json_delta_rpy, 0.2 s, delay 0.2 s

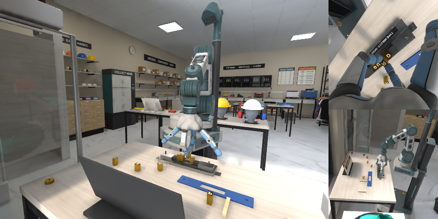R 284 278 71, 1 0 -100, 94 33 1, 15, tips 0 -16 157, 124 0 138, 0 18 157, -125 0 137. Base. Camera 765 706 324, -62 -77 -12, -78 63 1

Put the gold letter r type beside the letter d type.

{"arm": {"position": {"x": -0.7, "y": 1.6, "z": -7.7}, "grip": 0.00}}
